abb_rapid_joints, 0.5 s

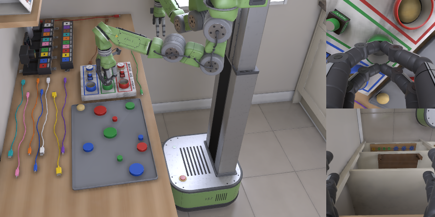R joints 73 -30 76 64 126 141 -37, 187 -543 -4, 0 0 -100, 0 100 0, 126, tips 18 -74 147, 18 74 147, -18 74 147, -18 -74 147. L joints -19 2 89 13 47 -130 12, 531 38 72, 0 0 -100, -58 81 0, 0, tips 19 5 146, 18 -7 147, -18 -6 146, -18 6 146. Torso joints 713. Base. Camera 551 1483 1157, -15 -74 -66, -98 17 3
T_ROB_R: MoveAbsJ [72.9,-30.3,75.8,63.7,125.6,140.6,-37.3], vmax, fine, tool0;
T_ROB_R: g_MoveTo 126.1;
T_ROB_R: Set_thumb [18.4,-73.8,146.7];
T_ROB_R: Set_index [18.4,73.7,146.7];
T_ROB_R: Set_middle [-18.4,73.7,146.7];
T_ROB_R: Set_ring [-18.4,-73.7,146.7];
T_ROB_L: MoveAbsJ [-19.4,1.5,89.1,12.9,47.2,-130.3,12.1], vmax, fine, tool0;
T_ROB_L: g_MoveTo 0.0;
T_ROB_L: Set_thumb [18.8,5.3,146.2];
T_ROB_L: Set_index [18.4,-7.3,146.5];
T_ROB_L: Set_middle [-18.4,-6.2,146.0];
T_ROB_L: Set_ring [-18.4,6.5,146.2];
Set_torso [712.7];
Set_base [0.0,0.0,0.0];

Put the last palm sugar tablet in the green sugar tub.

T_ROB_R: MoveAbsJ [72.8,-30.3,75.8,63.7,125.6,140.6,-37.2], vmax, fine, tool0;
T_ROB_L: MoveAbsJ [-14.1,12.4,82.3,7.0,45.5,-127.7,24.3], vmax, fine, tool0;
T_ROB_L: g_MoveTo 45.6;
T_ROB_L: Set_thumb [18.8,31.5,146.9];
T_ROB_L: Set_index [18.4,-31.0,146.8];
T_ROB_L: Set_middle [-18.4,-30.5,146.8];
T_ROB_L: Set_ring [-18.4,30.4,146.6];
